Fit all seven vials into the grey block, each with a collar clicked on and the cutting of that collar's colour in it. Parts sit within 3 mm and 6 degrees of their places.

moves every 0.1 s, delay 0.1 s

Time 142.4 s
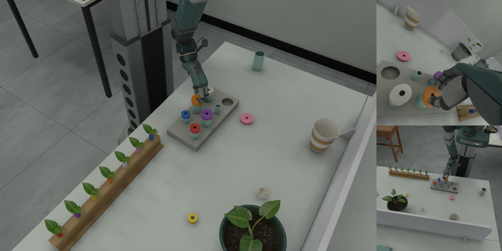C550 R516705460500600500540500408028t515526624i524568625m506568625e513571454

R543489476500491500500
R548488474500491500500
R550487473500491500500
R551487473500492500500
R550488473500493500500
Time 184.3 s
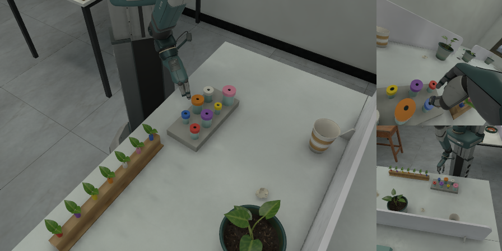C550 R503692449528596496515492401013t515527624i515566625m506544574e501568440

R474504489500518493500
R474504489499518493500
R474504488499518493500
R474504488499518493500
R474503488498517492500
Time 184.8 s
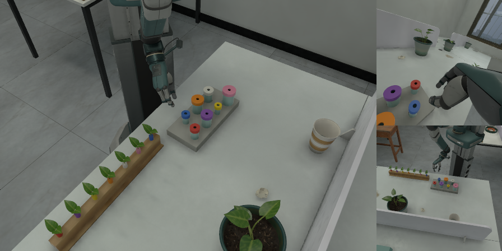C550 R490694442538591485481492402015t515526625i515568626m506544575e486575432

R473503489498517492500
R473503488498517493500
R472504487497517493500
R471505487497517492500
R470505486497518492500
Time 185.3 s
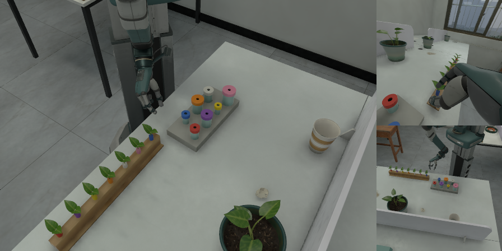C550 R476696435543584468450493414015t515526625i515568626m506544575e469581428

R469505485497518492500
R467506483496517493500
R465509481496517493500
R465513477496516493500
R468516473497513494500
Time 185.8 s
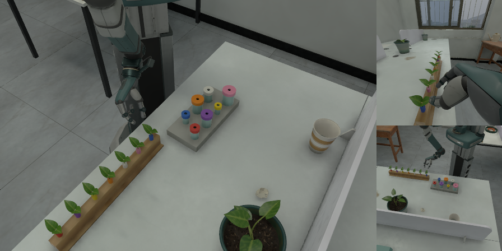C550 R459699425542575449425498434015t515526625i515568626m506544575e452586429

R482520474497507496500
R497523478498501498500
R507519484499498499500
R509514490500497499500
R505507496
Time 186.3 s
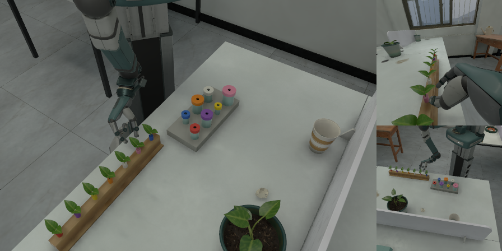C550 R455709413543571443420500440015t515526625i515568626m506544575e448592429

R502502499
hold
R500500500
hold
R502503498500499500500
R504506495
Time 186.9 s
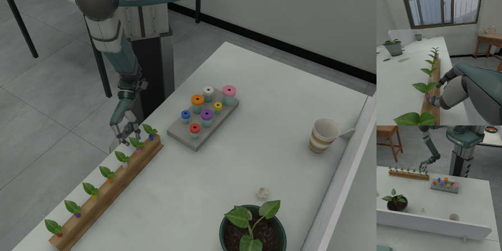C550 R456711413543571444421500439015t515526625i515568626m506544575e449594429

R505507494500498500500
R505507494
R505508494500498500500
R505509493500498500500
R505508494500498500500
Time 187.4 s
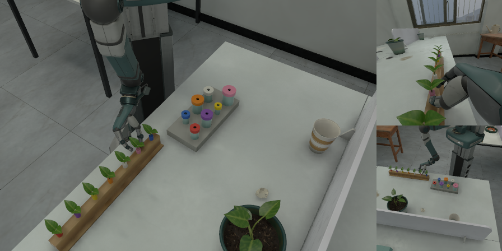C550 R459715409545571446423500436015t515526625i515568626m506544575e452596429

R505507494
R503504497500499500500
hold
hold
Rt500506500i500494500
hold
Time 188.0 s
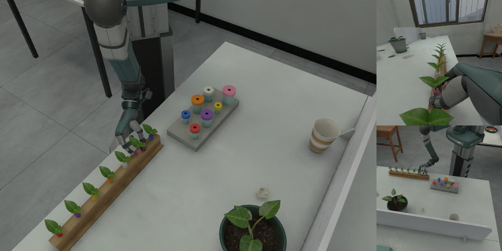C550 R461717408546571446424500435015t515526625i515568626m506544575e454598429

Rt500506500i500494500
Rt500505500i500493500
Rt500505500i500494500
Rt500501499i500497499
Rt500505498i501495498m500500498
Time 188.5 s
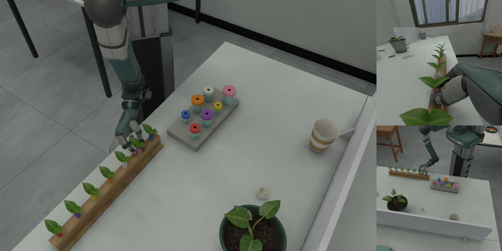C550 R461717408546571446424500435004t515532625i515560627m506544575e454598429

Rt500506498i501494498m500500497
R500499500t501507498
R500491500m500500497
R500482500m500500497
R500475500i501494498m500500497
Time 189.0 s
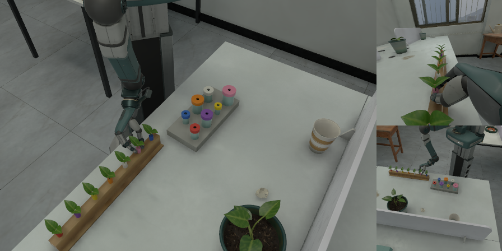C550 R461715408546571446424500435003t515533624i516559626m506544571e454597429

R500470500
R501466501t500505499m500500497
R504464503500499500500
R513461509500496500500
R524461517500494500500
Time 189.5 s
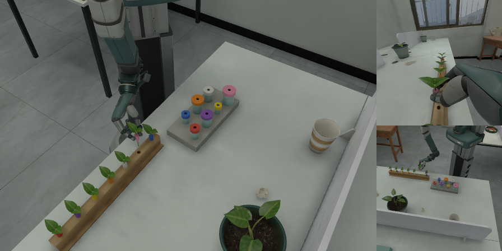C550 R461697409546571447425500434003t515533624i516558625m506544567e454581429

R534470525500491500500
R541482530500488500500
R545493533500486500500
R546500534500485499500
R547503534500484499500
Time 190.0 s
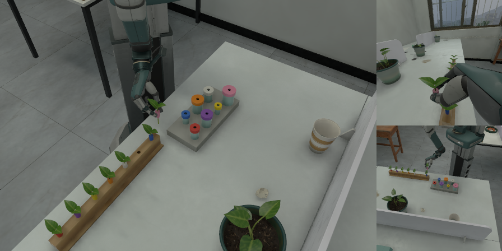C550 R481686424556571458439500420003t515533624i516558625m506544567e468572429

R547503534499483499500
R546503534499482500500
R546504534500481500500
R545504533500481500500
R545503533500481499500
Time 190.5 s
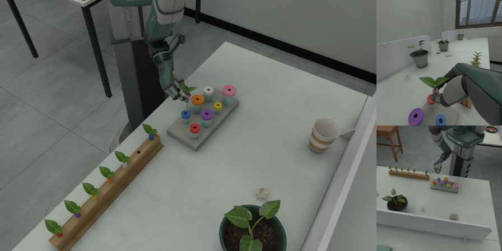C550 R505688442567571477468500405003t515533624i516558625m506544567e495580434

R545503532500481499500
R545503533501480500500
R545503533501480500500
R545503533500481500500
R542505531500482500500
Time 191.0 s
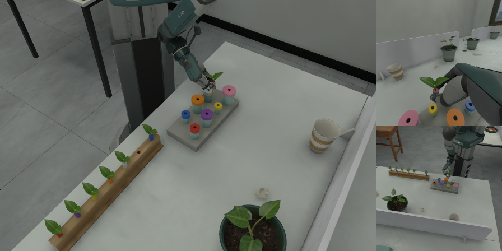C550 R528690460570571502503500400003t515533624i516558625m506544567e521581451

R538506529500484500500
R529507522500489499500
R518507514500493499500
R508504506
R502501502
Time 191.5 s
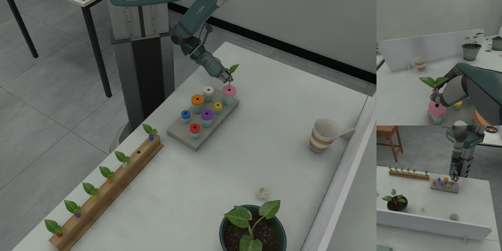C550 R544693472569571517524499403003t515533624i516558625m506544567e534581467

hold
hold
R500504500
R501508499
R501512499
R500513500
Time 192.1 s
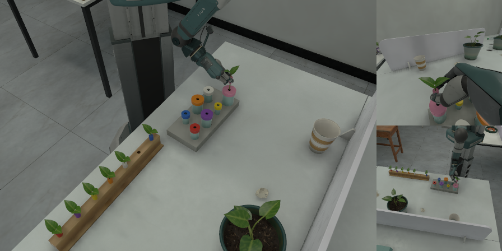C550 R544696472569570517525499403003t515533624i516558625m506544567e534583467

R499514500
R499513500
R500513500
R500512500t501506499i500496499m500500499
R500511500
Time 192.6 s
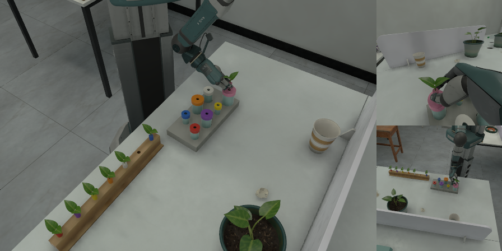C550 R544703472569570517525500403003t515533624i516558625m506544567e534590467

R499508500
R499505500
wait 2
Rt500504499i501496499
Rt500501500i500499500
Rt500499500i500501500
Rt500497500i499503500
Rt500495500i499505500
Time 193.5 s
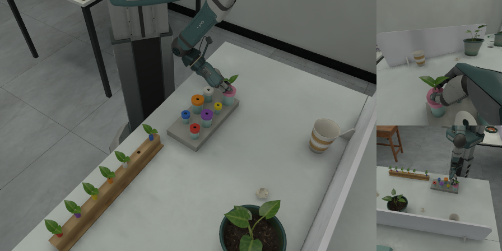C550 R544706472569570517525499403004t516533625i516560626m506544566e534594467

Rt499493499i499508499m500499503
Rt500496500i500505500m500499505
Rt499498500m500500505
R499498499m500500505
R494493498500502500500m500500502
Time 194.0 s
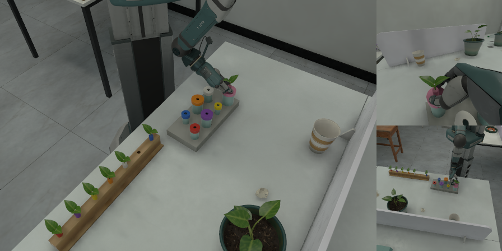C550 R544706472569571517525500403013t516527625i515567626m506543570e534594467

R488488497501503500500m500500502
R483485494500505500500m500500502
R477485491500507500500t500499500i500501500
R468488484500511500500
R461492477500515501500
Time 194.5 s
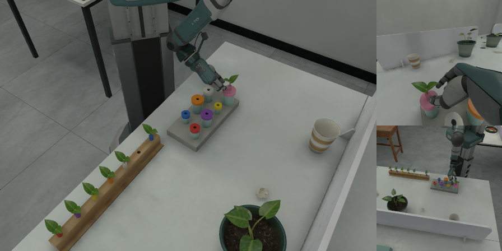C550 R537700469570571512517500402013t515527625i515567626m506543574e531591462

R456495472500518501500
R455497471500519501500
R454499472500519501500
R454501473499519501500
R453505475500519501500
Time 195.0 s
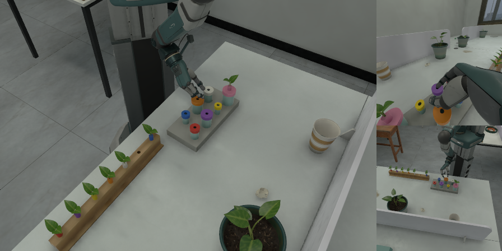C550 R514697455569572491486500401015t515526625i515568626m506543574e511592443

R453509476500519502500
R453508475500519502500
R453505472501519502500
R453501470501519502500
R452500469501518502500
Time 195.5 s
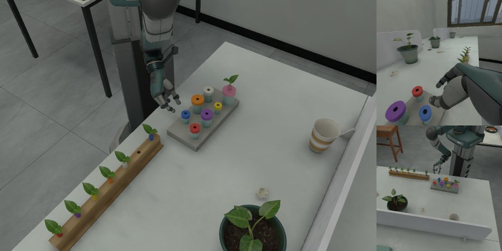C550 R490700441560574468453500412015t515526625i515568626m506543574e483594431

R453499468501516502500
R453499467502515502500
R454499468502513502500
R454498467501512502500
R454498466502511502500
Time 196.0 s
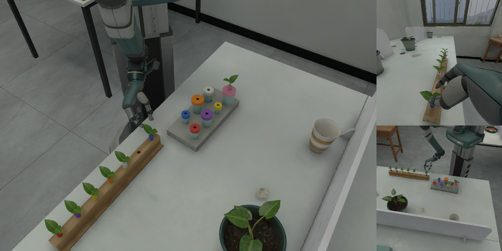C550 R465700423546576455430500429015t515526625i515568626m506543574e457584428

R453498465502510502500
R454498465502509502500
R455499465502508502500
R456499464501507501500
R456499463501506501500
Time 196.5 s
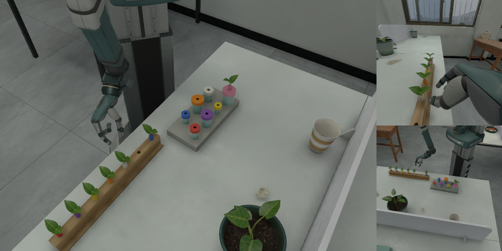C550 R442700404536579450418500442015t515526625i515568626m506543574e440574432

R457501461502505501500
R461502459501504501500
R470505458501502501500
R482510458501499501500
R501515464500497501500
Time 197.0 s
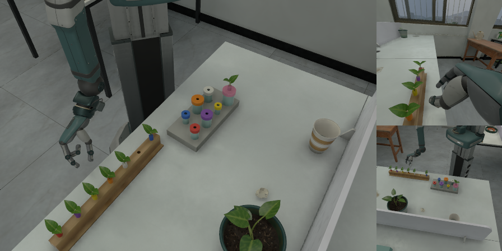C550 R422701382530580449414500449015t515526625i515568626m506543574e432573435

R516519473500495500500
R519518483500495500500
R514514491500496500500
R507507496
R503502499
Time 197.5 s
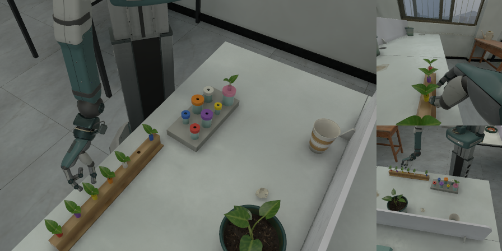C550 R427709369533581452418500443015t515526625i515568626m506543574e437583432

hold
hold
R503507496500499500500
R506513493500498500500
R507515492
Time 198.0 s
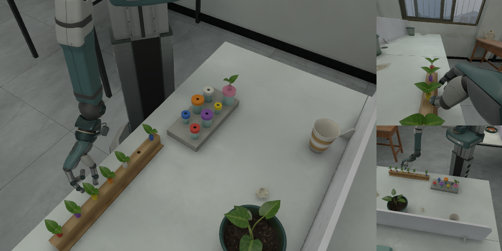C550 R428711368534581452418500442015t515526625i515568626m506543574e438585432

R505512493500499500500
R504509495500499500500
R503507496
R502504497
hold
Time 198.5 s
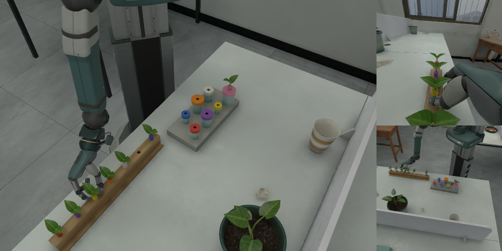C550 R431717365535581453420500441015t515526625i515568626m506543574e440591431

hold
Rt500506500i500493500
hold
Rt500506500i500493500
Rt500505500i501492500
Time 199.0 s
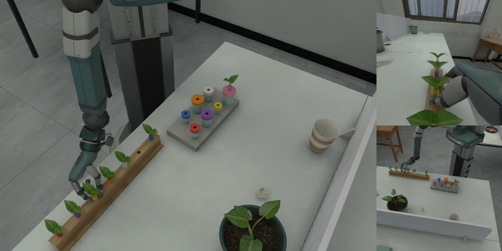C550 R431717364535581453420500441007t515531625i515562626m506543574e440592431

Rt500505500i501493500
Rt500502499i500496499
Rt501506498i501493497m500500498
R500501500m500500497
R500499500t500509498i501492498
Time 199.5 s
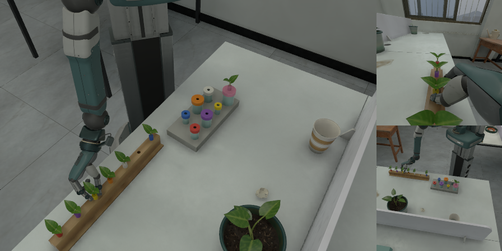C550 R431717364535581453420500441004t515532625i516559626m506543574e440592431

R500491500t500508498m500500497
R500483500
R500475500m500500497
R501470500
R502467500m500500497
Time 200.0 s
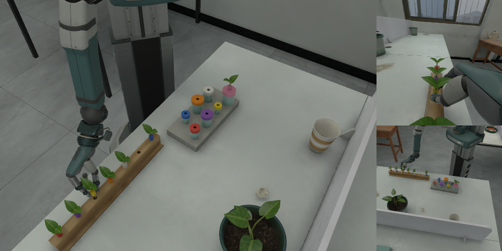C550 R431709364535581453420500441003t515533625i516558626m507543569e440585431

R504465502500499500500
R511461510500498500500
R520460518500497500500
R531469527500495500500
R538481533500494500500
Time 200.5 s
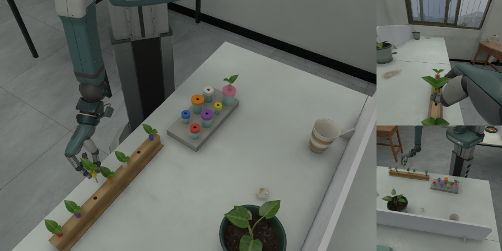C550 R436690370536581454421500438002t515533624i516558626m507543567e442565433

R542493536500493500500
R543500536500492500500
R544503537501492500500
R544504537500491499500
R544504537500491499500
